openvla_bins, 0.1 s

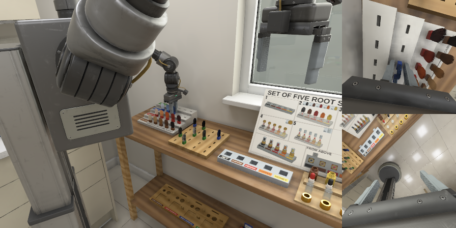R 232 -89 438, 6 91 41, 38 36 -85, 110. L 16 -15 1293, 6 91 41, -65 35 -67, 25. Base. Camera 584, -6 -91 -41

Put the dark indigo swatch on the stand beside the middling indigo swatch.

128 128 128 128 128 128 255 127 120 124 128 128 128 57 128 128 128
